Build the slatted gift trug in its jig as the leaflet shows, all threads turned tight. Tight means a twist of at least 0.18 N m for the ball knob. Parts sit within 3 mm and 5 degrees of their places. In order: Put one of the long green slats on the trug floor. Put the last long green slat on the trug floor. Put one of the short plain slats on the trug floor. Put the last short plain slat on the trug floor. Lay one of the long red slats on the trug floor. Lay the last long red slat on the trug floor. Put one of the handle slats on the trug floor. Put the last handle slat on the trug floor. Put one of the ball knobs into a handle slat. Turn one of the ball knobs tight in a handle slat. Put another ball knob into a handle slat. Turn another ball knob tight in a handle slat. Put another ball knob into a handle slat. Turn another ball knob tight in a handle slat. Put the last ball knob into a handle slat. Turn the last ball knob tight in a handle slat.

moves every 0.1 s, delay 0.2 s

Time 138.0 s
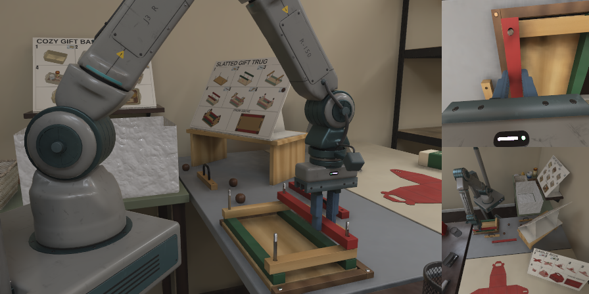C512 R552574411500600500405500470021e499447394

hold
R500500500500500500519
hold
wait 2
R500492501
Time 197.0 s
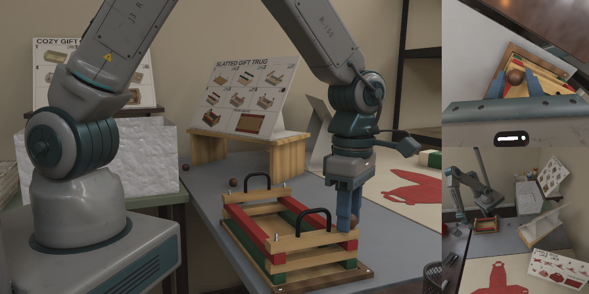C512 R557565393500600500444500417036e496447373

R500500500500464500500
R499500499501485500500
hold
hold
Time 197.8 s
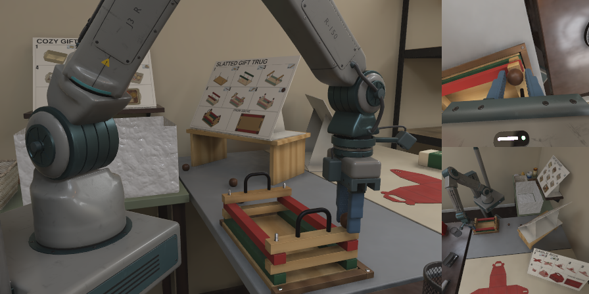C512 R557565393500600500506500400027e496449366

R500500500500504500500
R500500500500524500500
R500500500499546500500
R500500500499558500500
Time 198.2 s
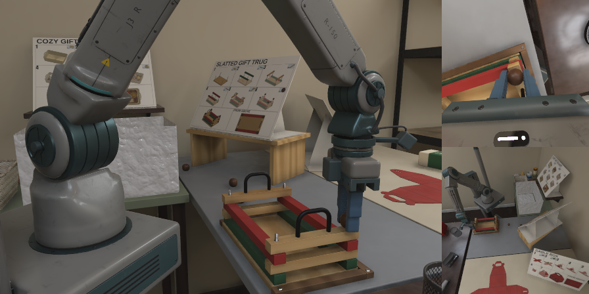C512 R557565393500600500500500400027e496449366

R500500500499561500500
R500500500499561500500
R500500499500561500500
R500500499500561500500
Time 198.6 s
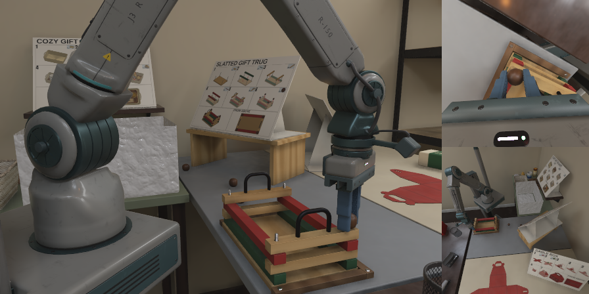C512 R557565394500600500427500432027e496447374

R500500499499560500500
R500500500499560500500
R500500500500561500500
R499500500500561500500
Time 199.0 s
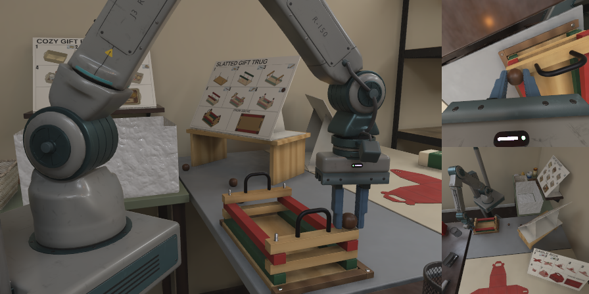C512 R557565394500600500401500511027e496445382

R499500500500561500500
R499499500500560500500e499499515
R499499500500560500500
R500499500500561500500
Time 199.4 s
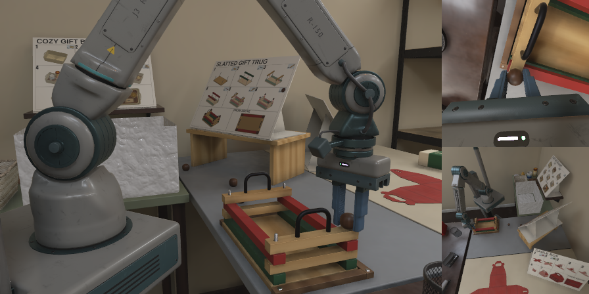C512 R557565394500600500445500583027e495445390

R500499500499561500500
R500499500499561500500
R500499500500560500500
R500499500500560499500
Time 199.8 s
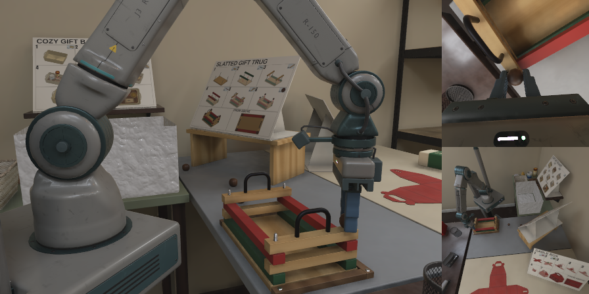C512 R557565393500600500528500596027e495445397

R500499501499561499500
R500499501499561499500e499503517
R500499501500561499500
R500499501501560499500
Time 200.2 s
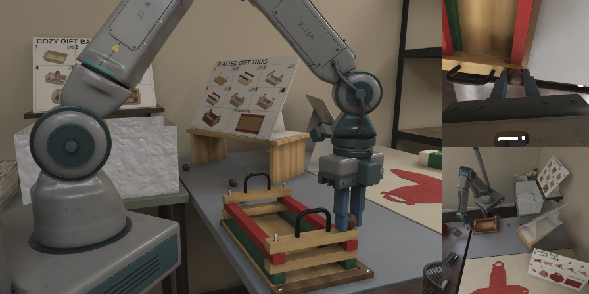C512 R557565393500600500592500540027e495446405

R500499501500560499500
R500499501500561499500
R500499501500557499500
R500499500500536499500
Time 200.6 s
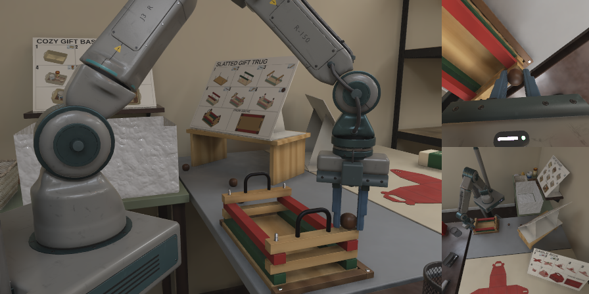C512 R557565393500600500590500456027e495448412

R500499500500514500500
R500499500
hold
hold
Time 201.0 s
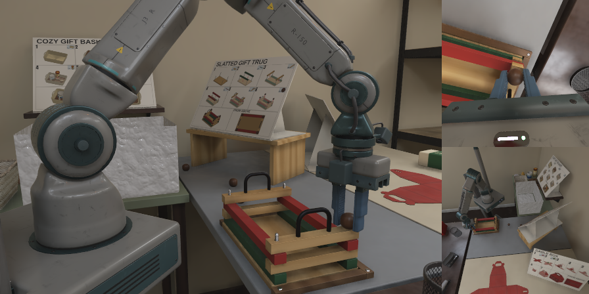C512 R557566394500600500563501422027e495450418

hold
R500498500
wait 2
R500499500500500500510
R500499500500497500509
R499499500500478500500
R499500500500458500500
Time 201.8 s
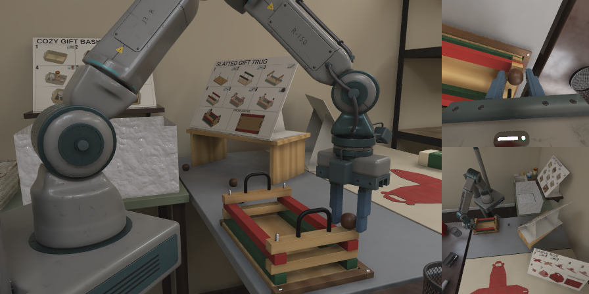C512 R557565394500600500563500423037e495450418

R500500499500448500500
R500500500500446501500
R500500500500445501500
R500500500500445501500
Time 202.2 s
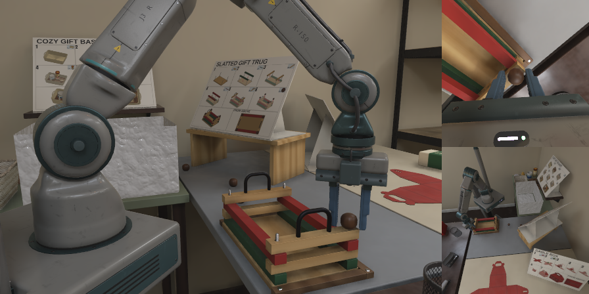C512 R557565394500600500595500470036e495448413

R500500500500445500500
R500500500500445500500
R500500500500446501500
R499500500500446501500
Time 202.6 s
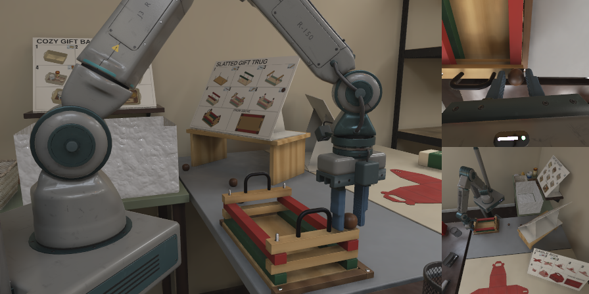C512 R557565394500600500588500547036e495446406

R500500500500445501500
R500500500500445500500
R500500500501446500500
R499500500501446501500
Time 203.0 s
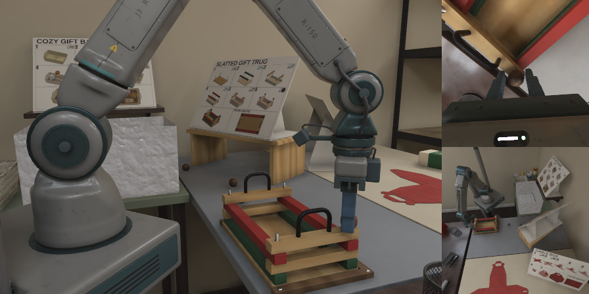C512 R557565393500600500529500596036e495445399

R500499500500445501500
R500499500500449500500
R500500500500467500500
R500500500500487500500
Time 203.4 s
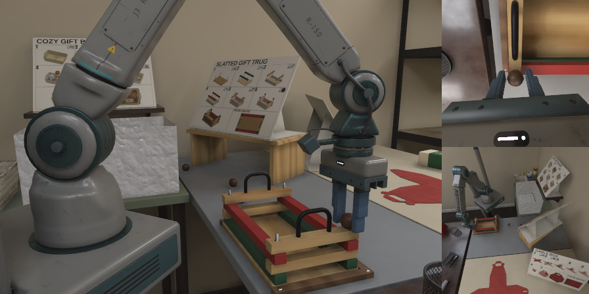C512 R557565394500600500453500588036e495445392

hold
hold
hold
hold
R500501500
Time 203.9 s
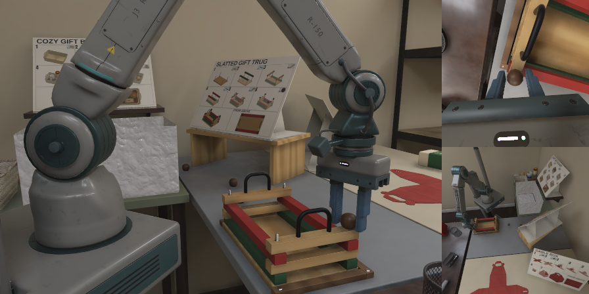C512 R557565394500600500437500577036e495445390

hold
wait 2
R500500500500500500464
hold
hold
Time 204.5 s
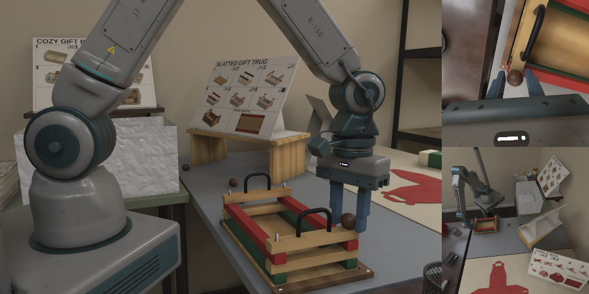C512 R557565393500600500437500578036e495445390

hold
R500500500500513500500
R500500500500536500500
R500500500500553500500e499500512
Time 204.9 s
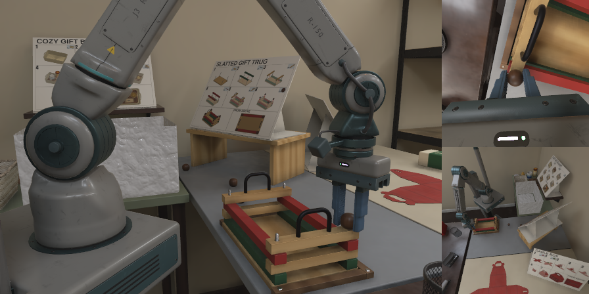C512 R557565393500600500438500578027e495445390

R500500500500560499500
R500500500500561499500
R500500500500561500500
R500500500500560500500
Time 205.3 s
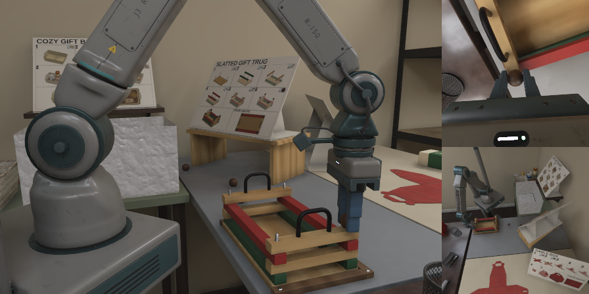C512 R557565394500600500508500600027e495445395

R500500499500560500500
R500500499499560500500
R500500499499560499500
R500499500499560499500
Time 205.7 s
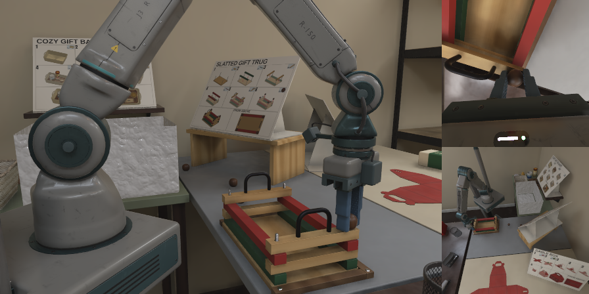C512 R557565394500600501581500559027e495446402

R500499500500561499500e500504517
R500499500500561499500
R500499500500560499500
R500499500500547499500
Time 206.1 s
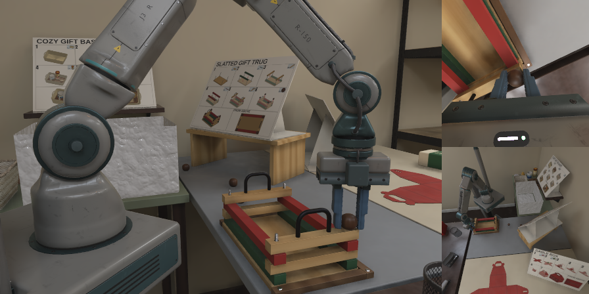C512 R557566394500600500597500477027e495447411

R500499500500525500500
R499499500500508500500
hold
hold
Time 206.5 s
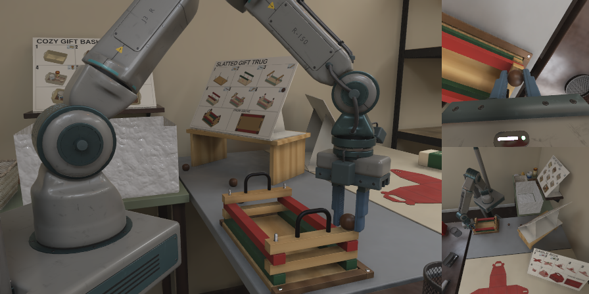C512 R557566393500600500572500430027e495449417

R500499500500520500500
R500499500500538500500
R500499501499531499500
hold
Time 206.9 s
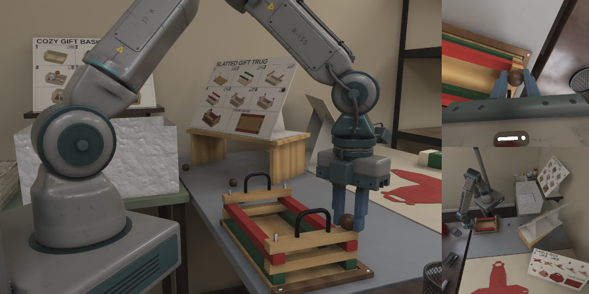C512 R557565393500600501557501418027e495450418

hold
hold
R500500500500514500500
R500499500500526500500
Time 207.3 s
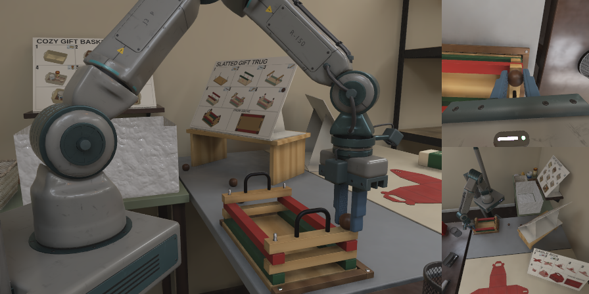C512 R557565394500600500542500409026e495451421

R500499500500522500500
hold
hold
hold
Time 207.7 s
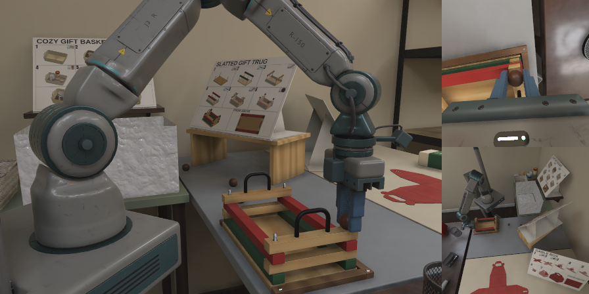C512 R557566394500600500519500402026e495452424

R500499500500501500510
hold
hold
R499500500
R499492500
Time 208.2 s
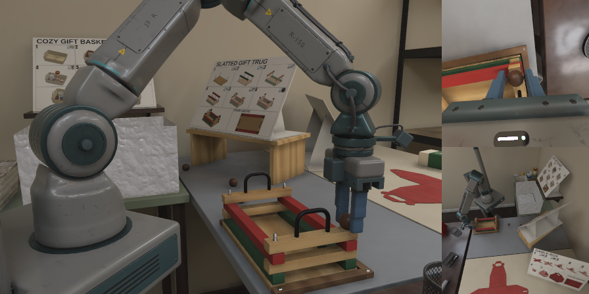C512 R557565394500600500518500402036e496452424

R500475501
R499466511
R495469528
R493482544500500500516
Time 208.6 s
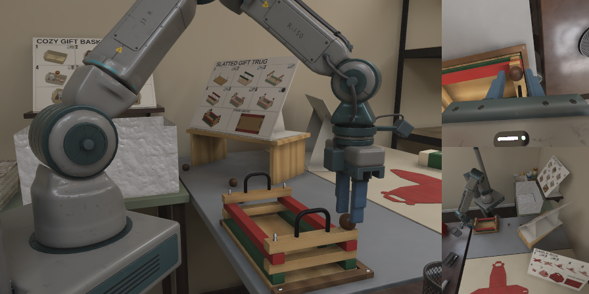C512 R557559394500600500518500402036e493450424

R492494553
R490502554
R489506555e484502518
R488507553500496500500
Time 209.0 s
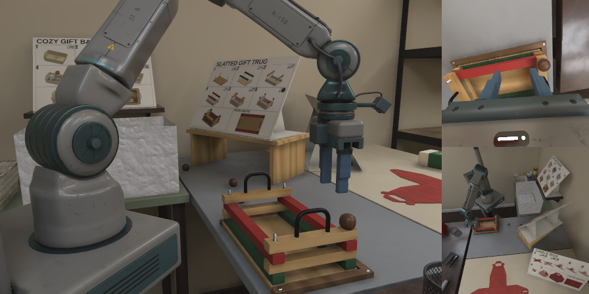C512 R554553412500600500518500402052e483447429

R486507551500488500500
R485506547500477500500
R485505541500466500500
R485504535500460500500
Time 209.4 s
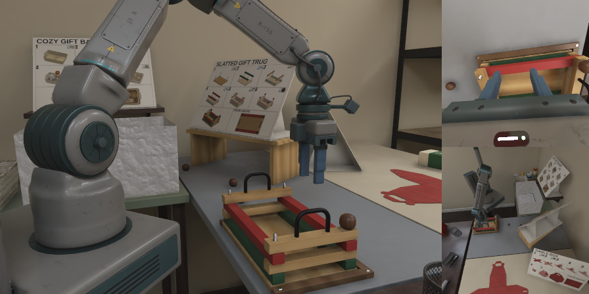C512 R549555434500600500529500404052e477448436

R485504531500458501500
R485504528500458501500
R485504526500458501500
R485504524501458500500
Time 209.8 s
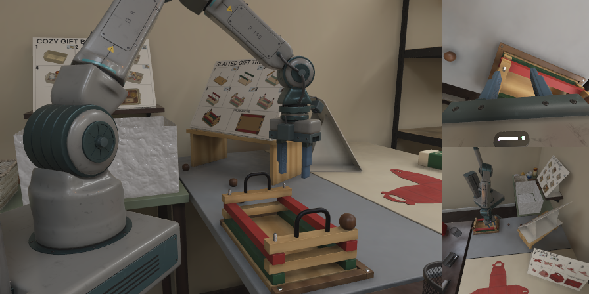C512 R543557448500600499576500435052e474447437

R484503524501458500500
R483503522500459501500
R483503522500458501500
R482503521500458500500
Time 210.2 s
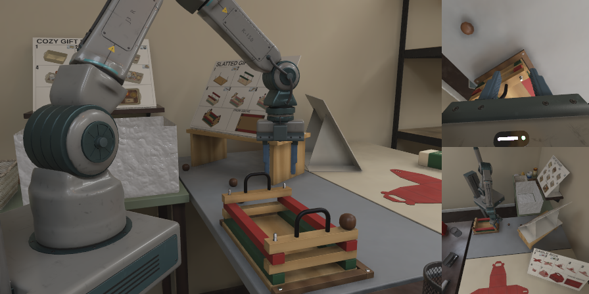C512 R537559458500600500599500490052e472445435

R481503520500458500500
R481504520500458500500
R481505521500458501500
R481506521500459501500
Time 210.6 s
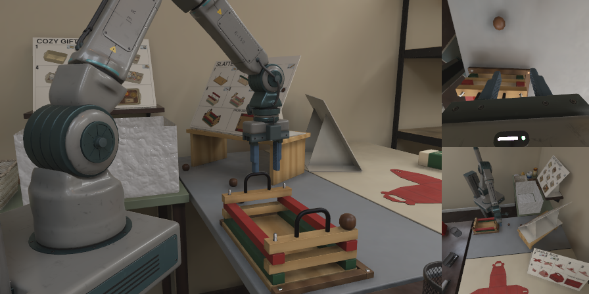C512 R529560467500600500588500548052e471444434

R480508522500459500500
R480513522500458500500
R481519521500458500500
R485524517500461501500
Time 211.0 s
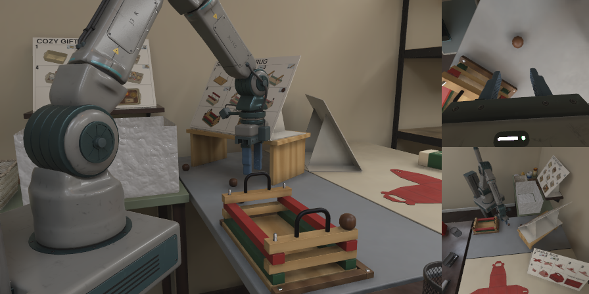C512 R521563476500600500545500589052e471445435

R489528511500465501500
R494524506500475500500
R498513502500488500500
hold
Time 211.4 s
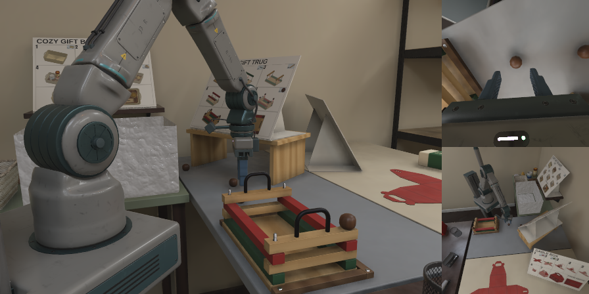C512 R516573482500600500492500600052e475449439

R500499500
hold
R499507500500502500500
R498519499500506500500
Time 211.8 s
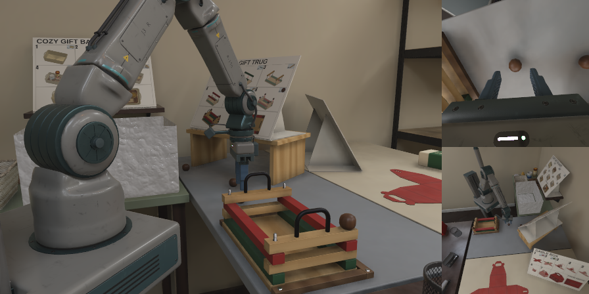C512 R515575483500600500487500599052e477450440

R498527499500507500500
R499526500500505500500
R499518499
R500508499
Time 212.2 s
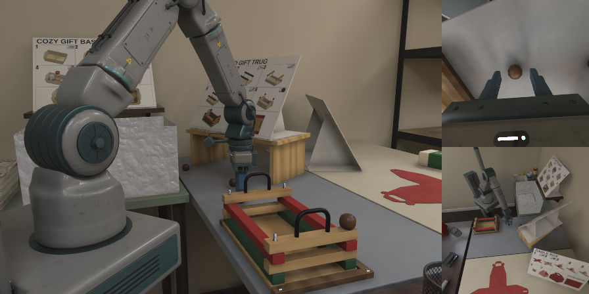C512 R515583483500600500494500600052e479453443

hold
hold
R500500500500500500460
R500500500500500500460
